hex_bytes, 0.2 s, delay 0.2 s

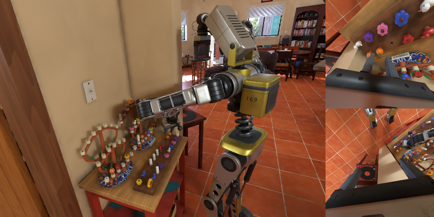R 240 127 1142, 0 100 0, -72 0 -69, 110. L 7 602 1038, -17 91 38, -91 0 -41, 31. Base. Camera 1456, -2 38 92, 100 6 0

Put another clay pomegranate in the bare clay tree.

8008008008008008000007FB806941800800800B83800800800
